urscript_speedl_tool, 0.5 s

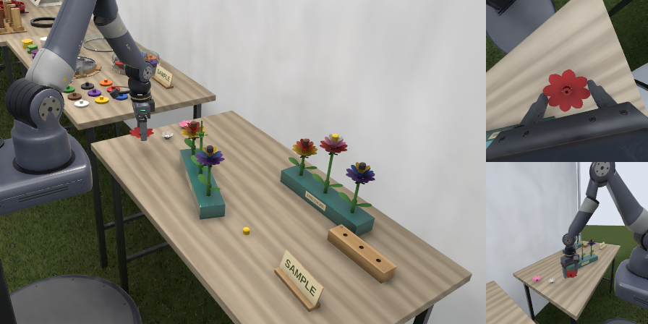R -299 788 1491, 0 100 1, -30 -1 95, 78. Base. Camera 876, 3 51 86, 100 -6 0

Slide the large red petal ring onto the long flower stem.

speedl(in_tool([-0.096, -0.131, -0.171, 0.00, 0.00, 0.05]), a=5)
rq_move(78)
set_base([0.000, 0.000, 0.000])
